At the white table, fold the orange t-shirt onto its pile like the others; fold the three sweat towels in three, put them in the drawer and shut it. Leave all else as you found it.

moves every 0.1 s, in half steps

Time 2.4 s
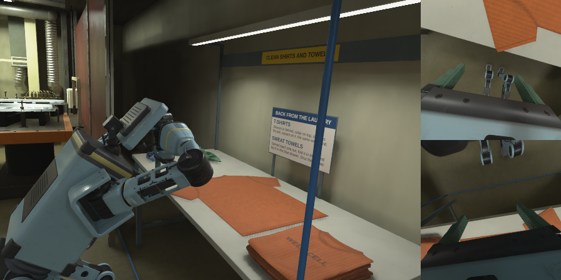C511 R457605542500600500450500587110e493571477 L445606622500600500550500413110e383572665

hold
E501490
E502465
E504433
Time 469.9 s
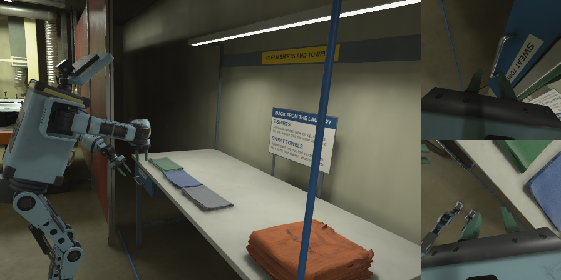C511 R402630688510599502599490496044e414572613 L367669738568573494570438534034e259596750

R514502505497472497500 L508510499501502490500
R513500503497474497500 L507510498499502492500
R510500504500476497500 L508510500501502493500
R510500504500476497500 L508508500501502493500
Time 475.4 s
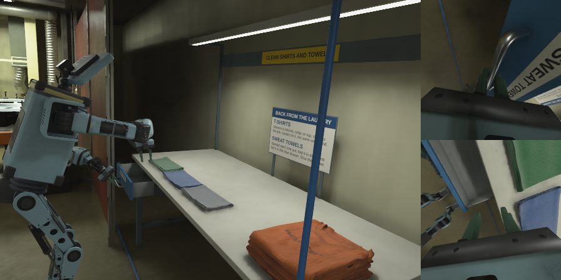C511 R408630690512599505592487537044e415570612 L353684720576564493563429533014e241615728

L446498468e446498468
L449498470e451496470
L453498472e454494470
L456496474e459492471
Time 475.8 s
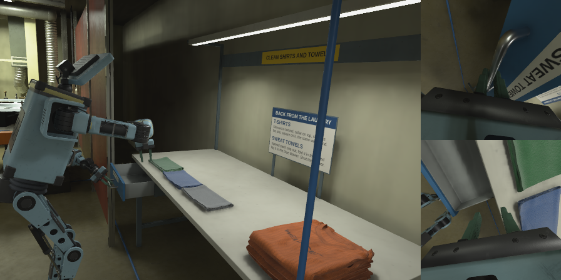C511 R408630690512599505592487537044e415570612 L344684716576564493563430534014e230615720

L460496475e463492472
L463496478e469490481
L469496481e474488490
L476496484e480490493
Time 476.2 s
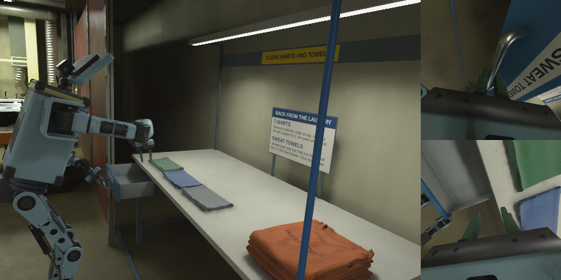C511 R408630690512599505592487537044e415570612 L336684712576564493563430534014e224614715

L481496488e483492493
L487496491e488494495
hold
hold
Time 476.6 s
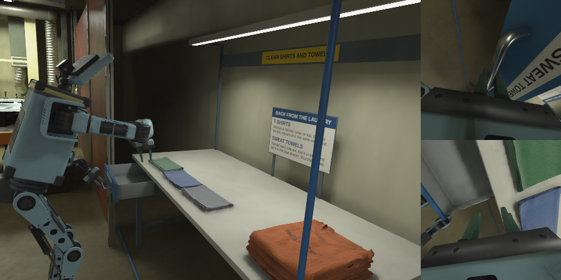C511 R408630690512599505592487537044e415570612 L334684711576564493563430534014e223614713

hold
L487496491
L479496487
L475496483
L471496482e478488489
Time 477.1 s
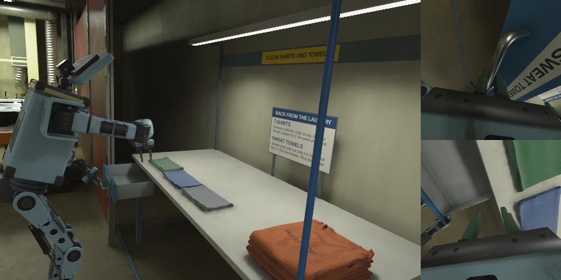C511 R408630690512599505592487537044e415570612 L331684709576564493563430534014e220613712

L469496481e475488483
L469496481e474486485
L469496481e475484489
L469494481e475484486
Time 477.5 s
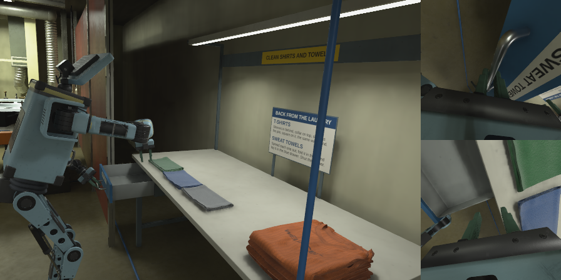C511 R408630690512599505592487537044e415570612 L327684707576564493563430534014e216611709

L471494482e476486484
L474494485e479486487
L476494484e483486493
L479494487e486486498
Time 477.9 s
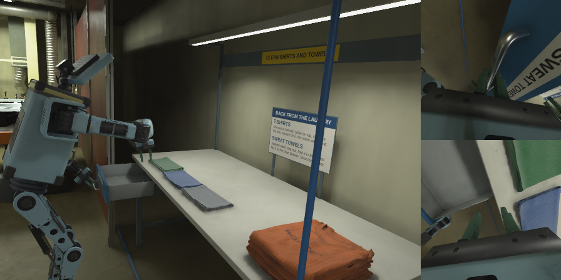C511 R408630690512599505592487537044e415570612 L321684704576564493563430534014e212609706

Le490490499
hold
hold
hold
L491494492
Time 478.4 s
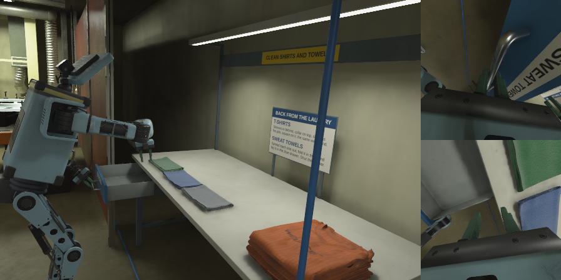C511 R408630690512599505592487537044e415570612 L320684703576564492563430534014e212608705

L485494490
L479494487
L479494487
L482494487
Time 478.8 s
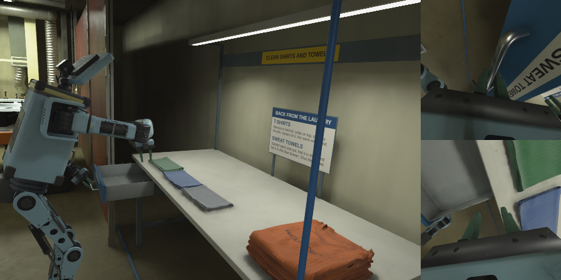C511 R408630690512599505592487537044e415570612 L318684702576564493563430534014e210607704

L484494488
L484494488
L485494490
hold
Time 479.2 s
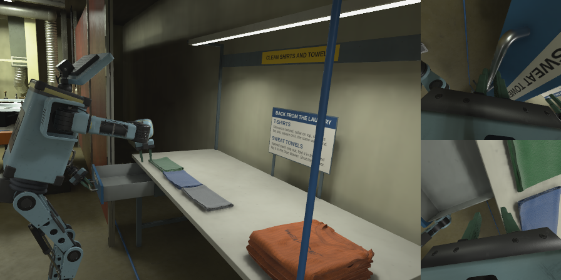C511 R408630690512599505592487537044e415570612 L315684701576565493563430534014e208606703

hold
hold
L497494495500502500510
L498494496500502500517
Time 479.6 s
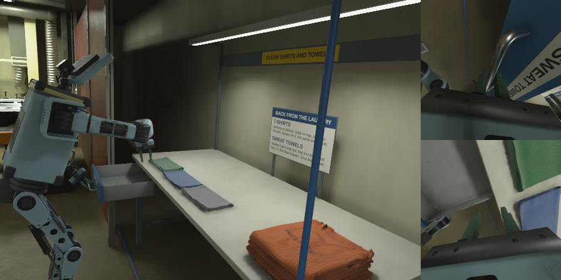C511 R408630690512599505592487537044e415570612 L315684700576564492563430534023e208605703

hold
L501500501500502500503
L500500503
L499498501
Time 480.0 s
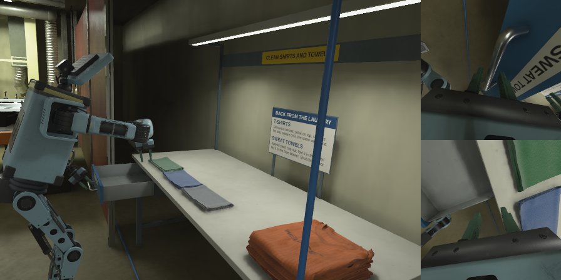C511 R408630690512599505592487537044e415570612 L315683700576564492563430533034e208605705

hold
hold
hold
R503498503501498499500 L480486501
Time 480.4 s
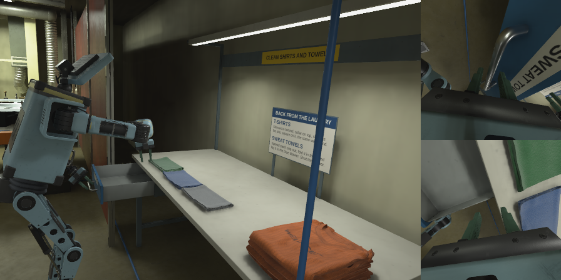C511 R408630690512599505592487537044e415570612 L314683700576564491563430533034e208605705

R504498504 L463474502e470464495
R503498505 L463468502e467460495
R503498505 L472468504499500501500e475464502
R505498507499498499500 L482470508496500510500e483474501
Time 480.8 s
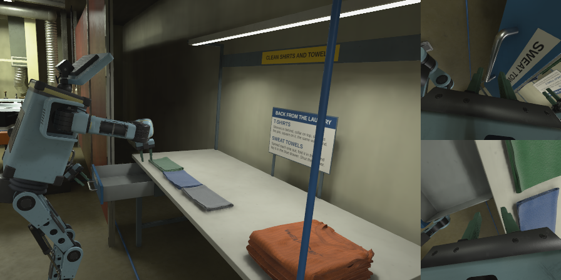C511 R409630691513599505592486537044e415570613 L306676701575566491564431533034e202597705

R505496507 L491470510494498516500e489484498
R505498507500498500500 L496472510493498520500e494492500
R506498505 L498472511493498523500
R507496507 L502470513493498523500
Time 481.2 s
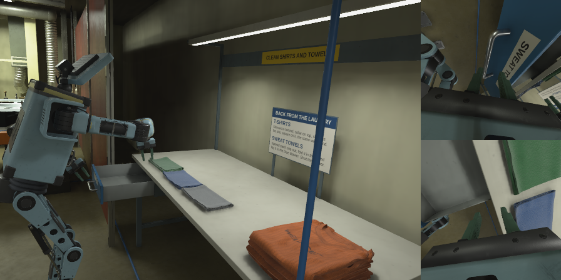C511 R410629693513599505591486539044e414569614 L306671703566575489572442537034e201595705

R505500507500498500500 L502472513491498522500
R505498507 L505472512491498522500
R506496508501498499500 L505470512492498525500
R506496508 L508466512493498526500
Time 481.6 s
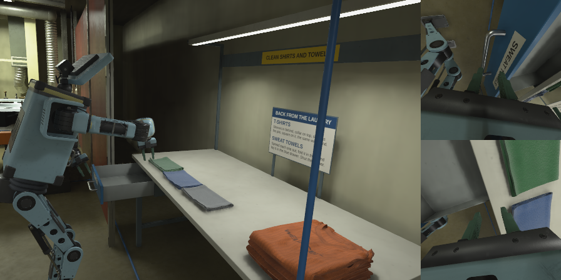C511 R412628694514599506591485540044e414569615 L307663707550585484581460542034e204596710

R506498508500498500500 L511466515496498529503
R506498508 L517466517496498529500
R506496508500498500500 L521466521497496527500
R506496508 L524466524497496527500
